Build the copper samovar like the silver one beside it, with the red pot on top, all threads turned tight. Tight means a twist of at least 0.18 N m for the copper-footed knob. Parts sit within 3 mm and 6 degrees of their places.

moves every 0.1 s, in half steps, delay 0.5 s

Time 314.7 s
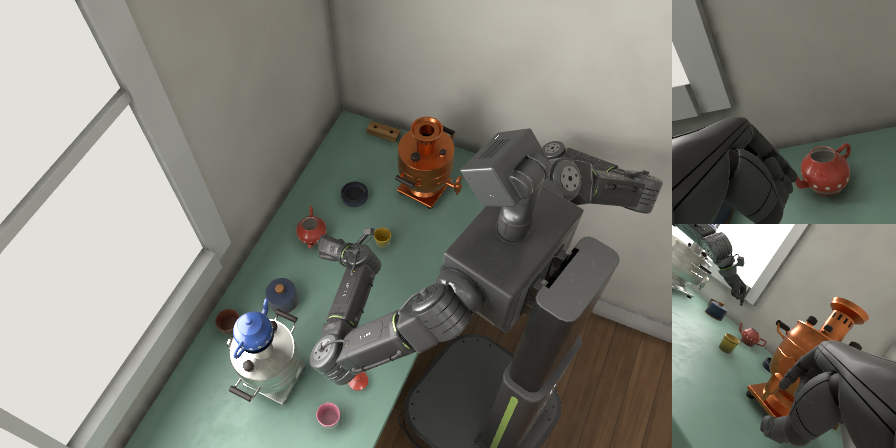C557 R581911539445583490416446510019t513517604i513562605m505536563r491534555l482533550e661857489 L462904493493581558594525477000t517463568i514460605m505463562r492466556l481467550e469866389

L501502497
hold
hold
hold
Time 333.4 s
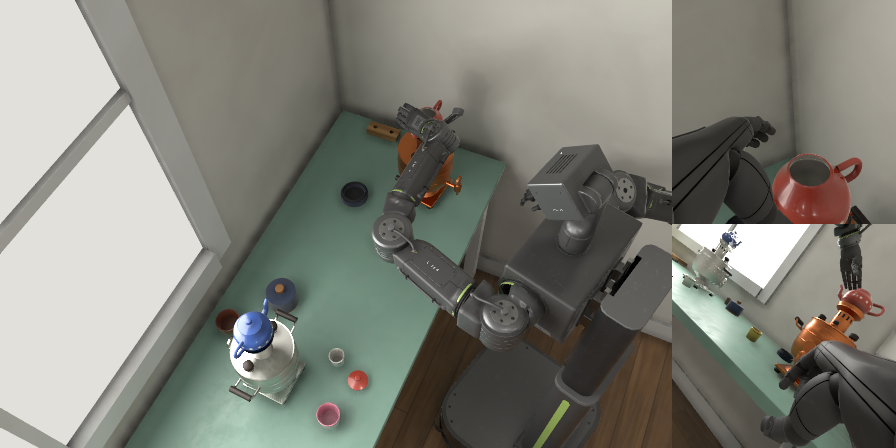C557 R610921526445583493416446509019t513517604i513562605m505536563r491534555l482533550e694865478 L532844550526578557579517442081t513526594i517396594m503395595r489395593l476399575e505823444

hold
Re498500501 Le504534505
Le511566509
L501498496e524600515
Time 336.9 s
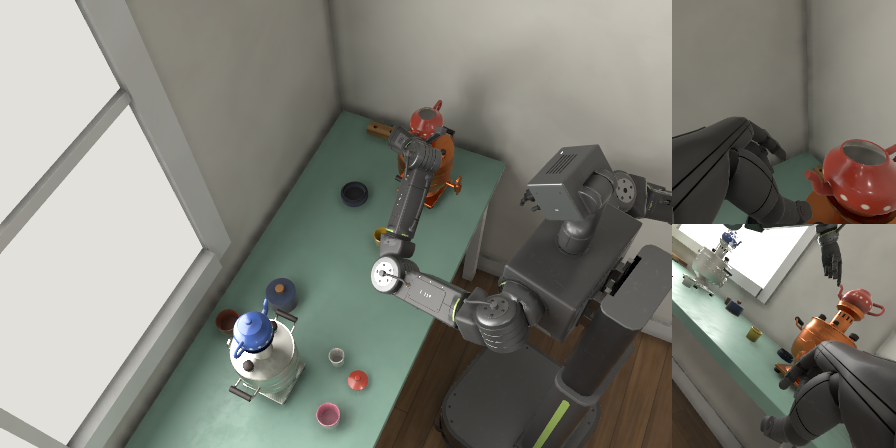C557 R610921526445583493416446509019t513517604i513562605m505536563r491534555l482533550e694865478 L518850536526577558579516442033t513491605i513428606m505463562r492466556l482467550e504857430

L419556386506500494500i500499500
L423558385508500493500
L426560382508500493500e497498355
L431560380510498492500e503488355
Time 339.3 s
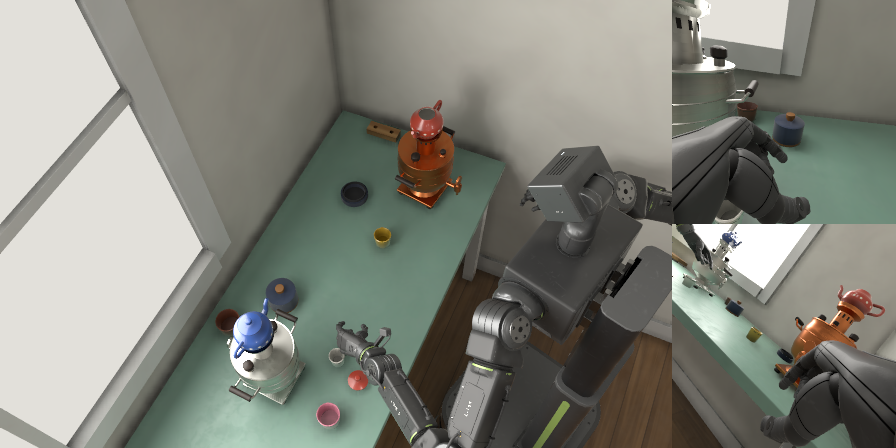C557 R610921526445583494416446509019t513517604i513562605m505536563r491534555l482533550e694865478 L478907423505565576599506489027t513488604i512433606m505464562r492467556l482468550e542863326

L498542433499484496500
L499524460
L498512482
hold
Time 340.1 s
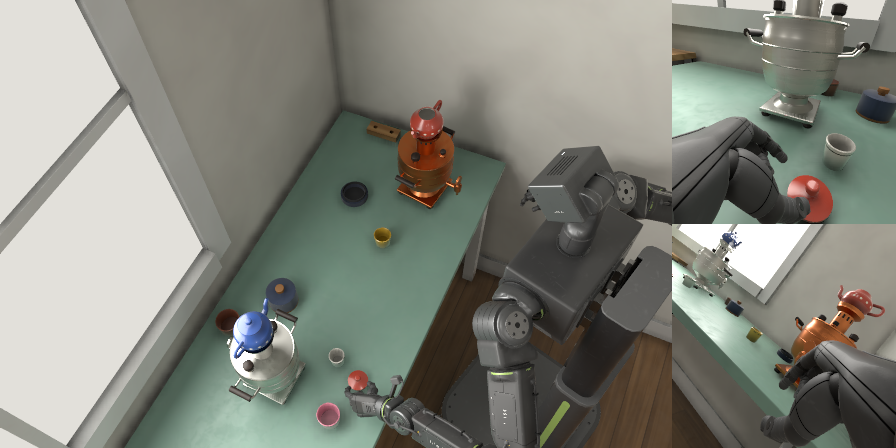C557 R610921526445583494416446509019t513517604i513562605m505536563r491534555l482533550e694865478 L479924392486569571598500520027t513488604i512433606m505464562r492467556l482468550e564865325

L501500502
L499502504
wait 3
L499502503t500499500i500501500
L498506513t500495500i500505500
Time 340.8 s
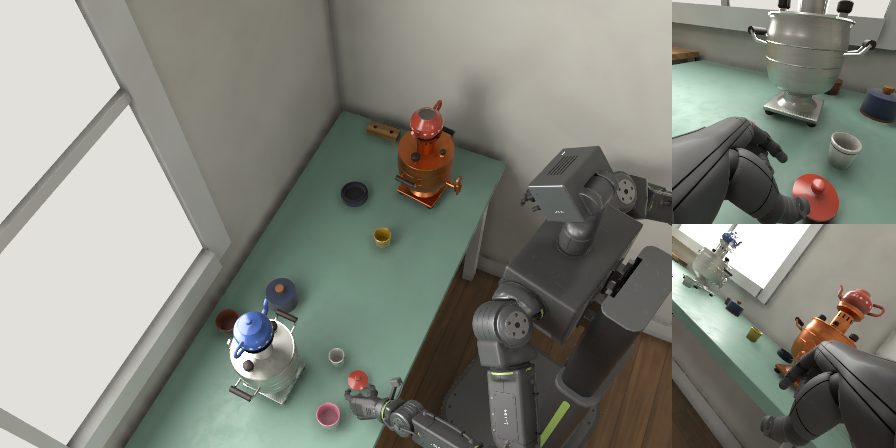C557 R610921526445583494416446509019t513517604i513562605m505536563r491534555l482533550e694865478 L479924392485569571598500520027t513488604i512433606m505464562r492467556l482468550e564865325

L496514527
L496520537t500495500i500506500
L495524542t500496500i500506500
L494526538t500496500i500506500
L494524532t500496500i500506500e489528523
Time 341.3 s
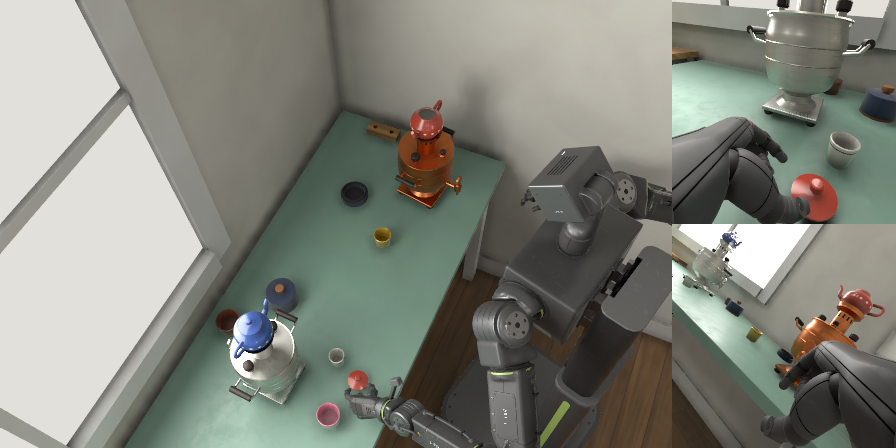C557 R610921526445583494416446509019t513517604i513562605m505536563r491534555l482533550e694865478 L479925392485569571598500520026t513487604i512434606m505464562r492467556l482468550e564866326

L496518520t500496500i501506500
Lt500496500i501506500
Lt500496500i501506500
Lt500496500i500506500
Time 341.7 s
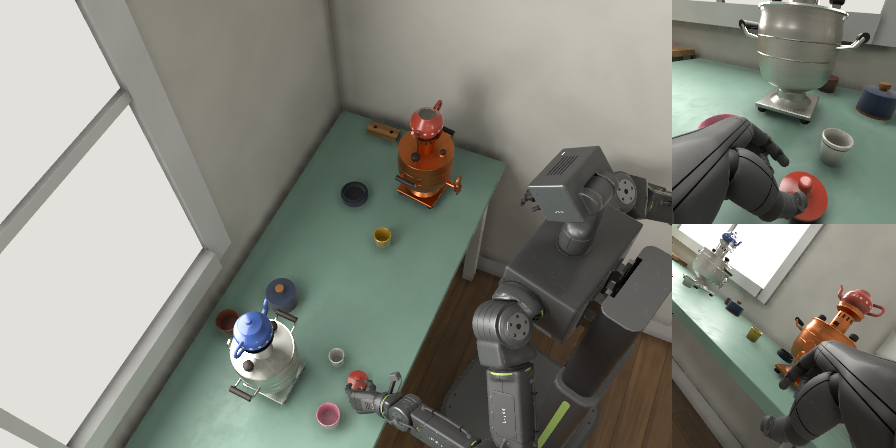C557 R610921526445583494416446509019t513517604i513562605m505536563r491534555l482533550e694865478 L479928397485569571598500520017t513482604i512441606m505464562r492467556l482468550e563872330

Lt500496500i500506500
Lt500499500i500503499
Lt500494498i501507497m500499499r500500499l500500499
Lt501488496i502512495m500500497r500500497l501500498
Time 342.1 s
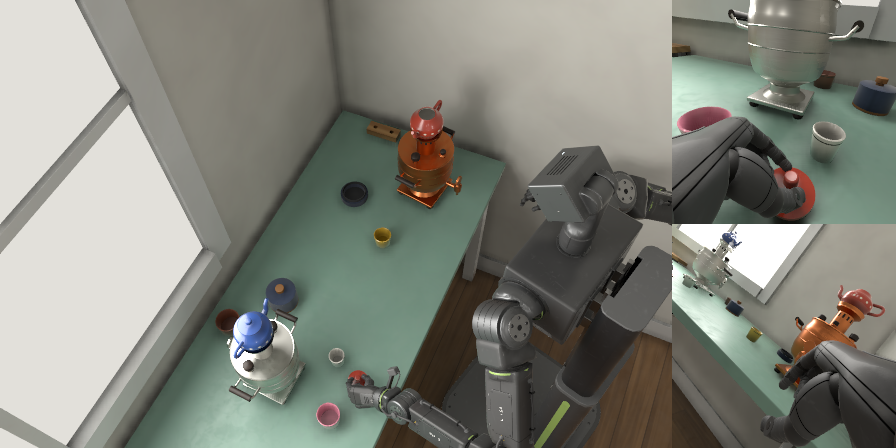C557 R610921526445583494416446509019t513517604i513562605m505536563r491534555l482533550e694865478 L478931401485569571598500520009t513477605i513448606m505464562r492467556l482468550e562874332

Lt501485495i502513494
Li502513495m500500497l501499498
Lt501488497i502511496m500500497r500500498l501500498
Lt500493498i501507498r500500498
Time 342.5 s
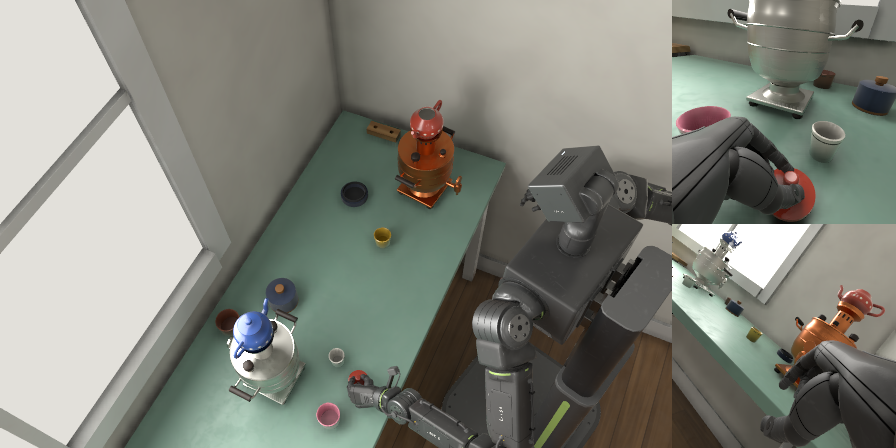C557 R610921526445583494416446509019t513517604i513562605m505536563r491534555l482533550e694865478 L478931401485569571598500520006t513476605i513451606m505464562r492467556l482468550e562874332

Lt500494499i501506498m500500497r500500498l500500498
Lr500500498
Lt501494499r500499498
Ll500499499
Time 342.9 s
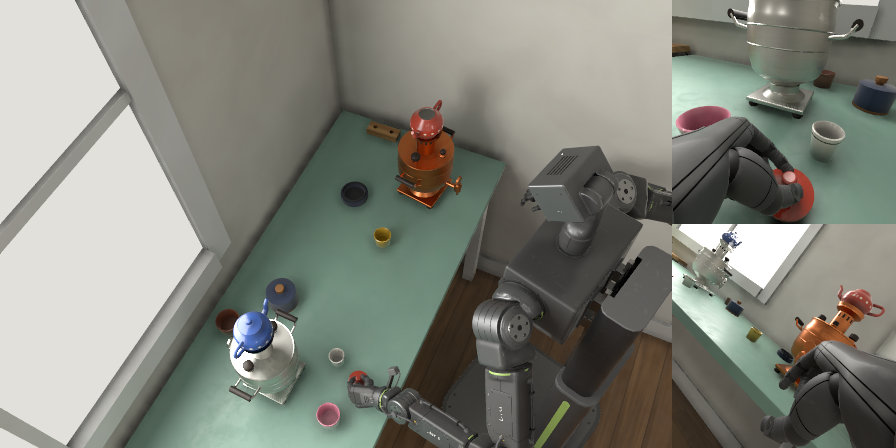C557 R610921526445583494416446509019t513517604i513562605m505536563r491534555l482533550e694865478 L478931401485569571598500520004t513474604i513452605m505463559r492467553l483467548e562874332

hold
hold
hold
hold
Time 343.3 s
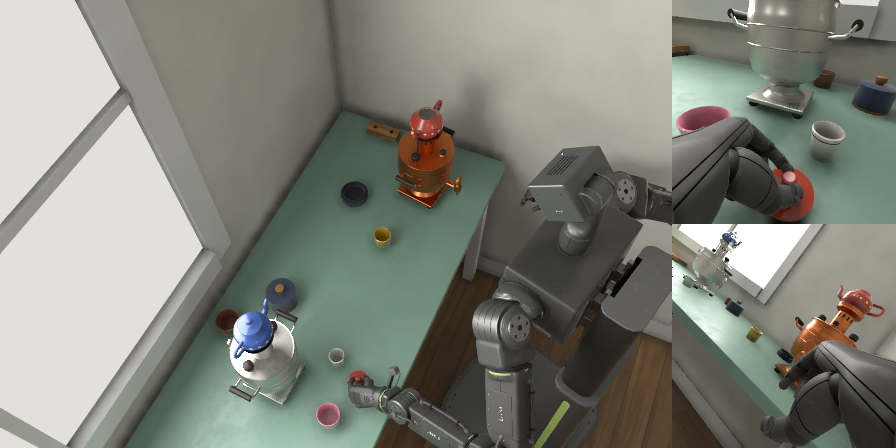C557 R610921526445583494416446509019t513517604i513562605m505536563r491534555l482533550e694865478 L478931401485569571598500520005t512475605i513452605m506463556r492467550l482467546e562874332

L499478503500504500500
L503458509500508500500
L510440528500520500500
L521432548500532500500t500492498r499499500
L527432567500542500500t500491498i501508498m500499499r499499499
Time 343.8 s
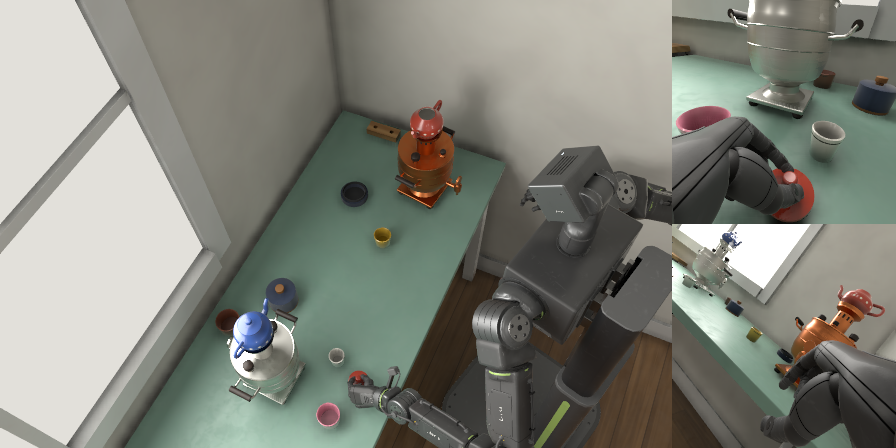C557 R610921526445583494416446509019t513517604i513562605m505536563r491534555l482533550e694865478 L478931401485569571598500520005t513475605i513452605m506463556r492466549l482466545e562874332

L534434581500548500500t501490497i502509497m500499498l500499499
L537434591500550500500t502489496i502511496r500499498
L540434598502552499500t502488496i502513495m500500498l500499498
L540430605502552499500t502487496i502513495
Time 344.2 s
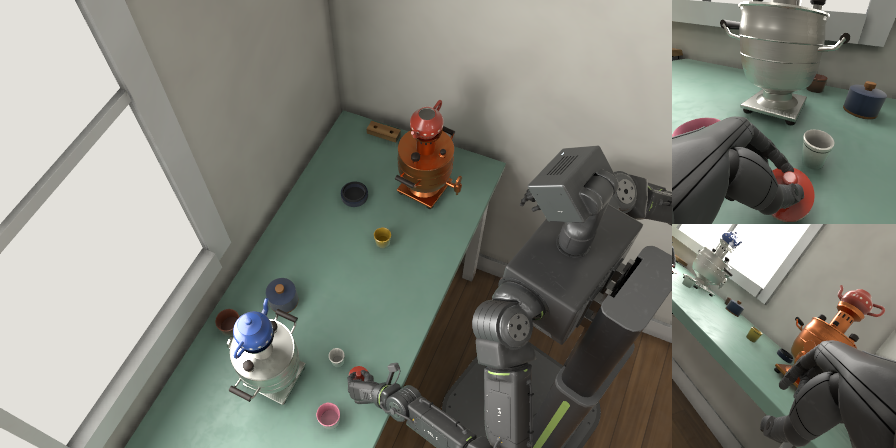C557 R610921526445583494416446509019t513517604i513562605m505536563r491534555l482533550e694865478 L479923404491570571599500512005t513475605i513452605m506463556r492466549l482466545e558869327

L538426612502552499500r500499499e358430523
L540422615502552499500
L539420620500550500500
L536418619500546500500e371446567
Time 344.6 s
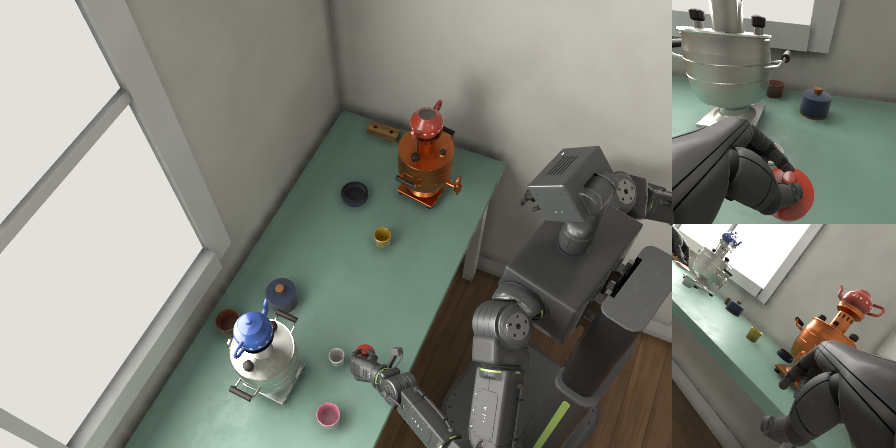C557 R610921526445583494416446509019t513517604i513562605m505536563r491534555l482533550e694865478 L485913417510570571599500487005t513474604i514452605m506462554r491465548l482465544e543859324

L533418614500542500500e396472574
L530416612500538500500
L531414614500536500500
L532412618500534500500
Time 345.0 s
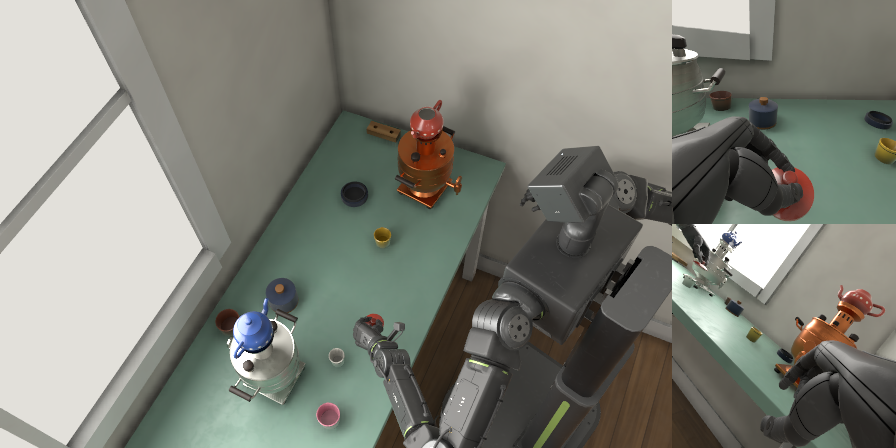C557 R610921526445583494416446509019t513517604i513562605m505536563r491534555l482533550e694865478 L492901436529569566592500460004t513474604i514452605m506463553r492464547l482465543e521849328

L535408621502532499500
L536406623502528499500
L535406621502526499500
L533406622503522501500
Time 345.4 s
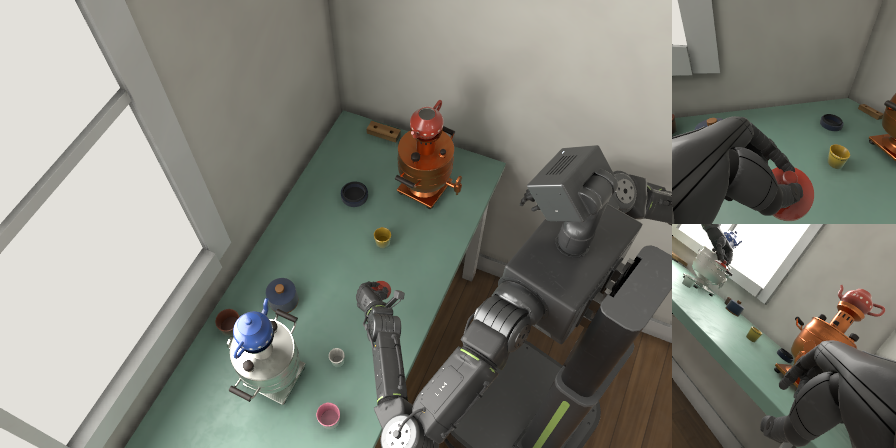C557 R610921526445584494416446509019t513517604i513562605m505536563r491534555l482533550e694865478 L497889453542569559581500442004t513474604i514452605m506463553r492464547l482465543e507848340

L533406620503518501500
L532408618503514501500
L532408618500510500500
L532410618500506500500t503487496
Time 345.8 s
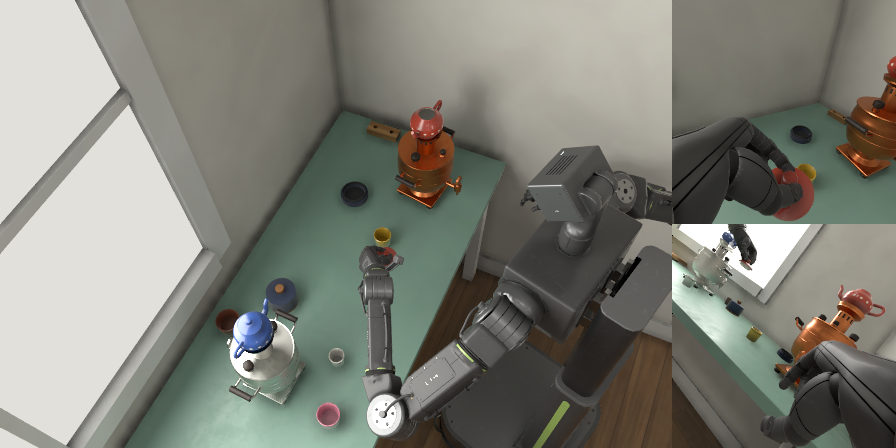C557 R610921526445584494416446509019t513517604i513562605m505536563r491534555l482533550e694865478 L502875472551569551571499430004t513474604i514452605m506463553r492464547l482465543e499860359

L532410618500504500500
L533414620
L534418619
L536422623
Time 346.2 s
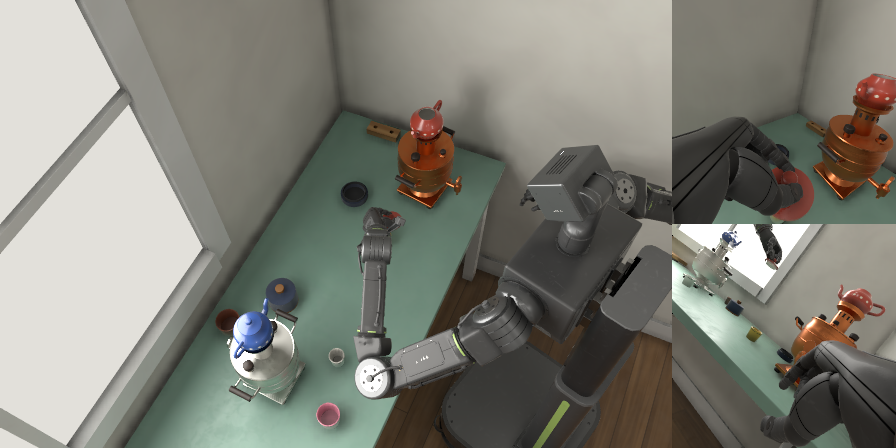C557 R610921526445584494416446509019t513517604i513562605m505536563r491534555l482533550e694865478 L507861491556569547565500424004t513474604i514452605m506463553r492464547l482465543e494863383

L538426624503498501500
L541434627e535436626
L548444627502496499500e534420613
L554458627e540416605
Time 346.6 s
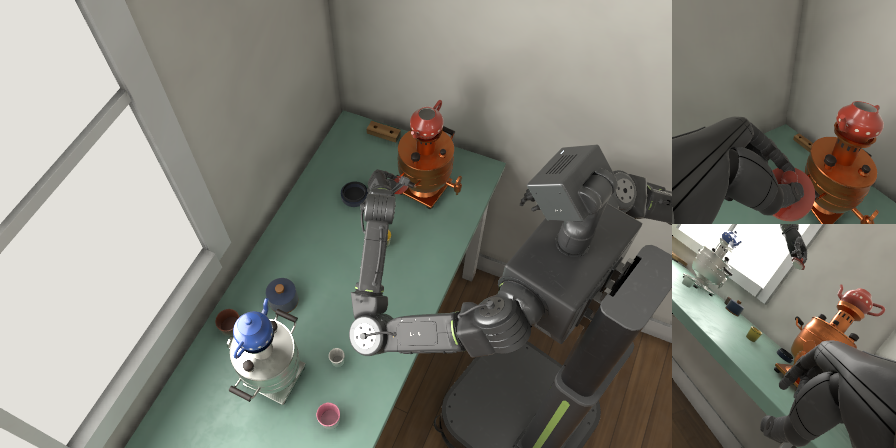C557 R610921526445583494416446509019t513517604i513562605m505536563r491534555l482533550e694865478 L512848510557569545563499422004t514474604i514452605m506463553r492464547l482465543e493857408

L559474628e553426600
L560494621e567446596
L564512611e572458585
L559524592e563466567
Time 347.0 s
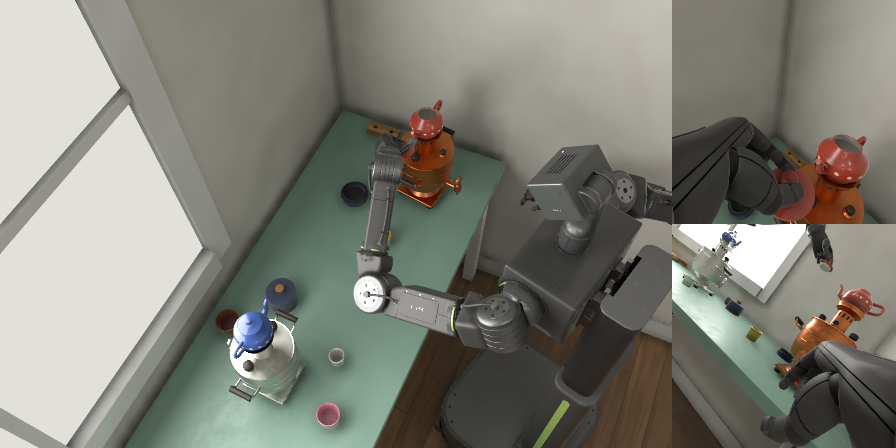C557 R610921526445583493416446509019t513517604i513562605m505536563r491534555l482533550e694865478 L518837530557569545563499422004t514474604i514452605m506463553r492464547l482465543e497847428

L549528570504500501500e548472547
L531524542e529480528
Le513488514
L504506505
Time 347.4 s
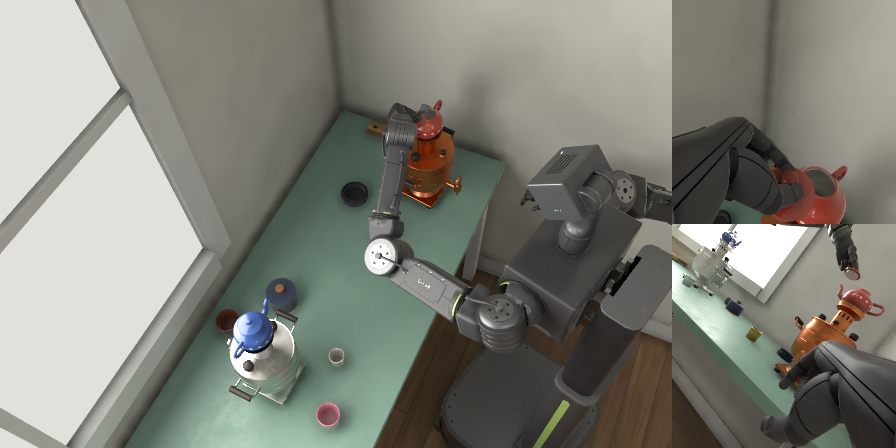C557 R610921526445583493416446509019t513517604i513562605m505536563r491534555l482533550e694865478 L528835550557569545563499423004t514474604i514452605m506463553r492464547l482465543e506836444

Lt502491498i501509497
Lt502494499i500505498
Lm500500501r500501501l500501501
Lt501494498m500500502
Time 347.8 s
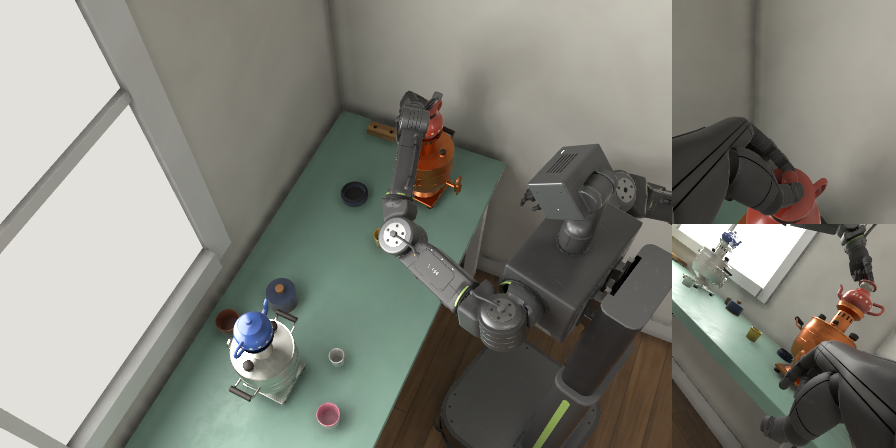C557 R610921526445583493416446509019t513517604i513562605m505536563r491534555l482533550e694865478 L534838560557569546563500422004t514474604i514452605m506463553r492464547l482465543e512833450

Li500506498r500501502l501501502
hold
L499496492
hold
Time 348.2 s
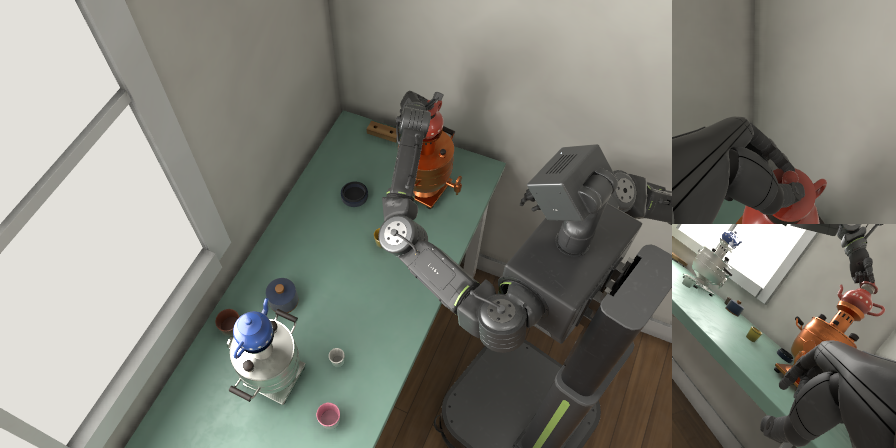C557 R610921526445583493416446509019t513517604i513562605m505536563r491534555l482533550e694865478 L534839560556568546563500423005t515475605i514451605m506463553r492464547l482465543e512832450

hold
Lt499494499m500500501
hold
hold
